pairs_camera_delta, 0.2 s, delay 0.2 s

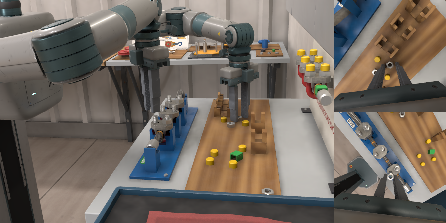R -40 -14 1034, 6 94 32, 55 24 -80, 23. L 235 14 1236, 6 94 33, 80 -24 55, 38. Camera 447, -6 -94 -33

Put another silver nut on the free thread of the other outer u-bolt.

R: position x=+0 y=+0 z=+0 grip=-23 | L: position x=+0 y=+1 z=+1 rotation rx=+0.0 ry=-0.4 rz=-0.1 grip=-38
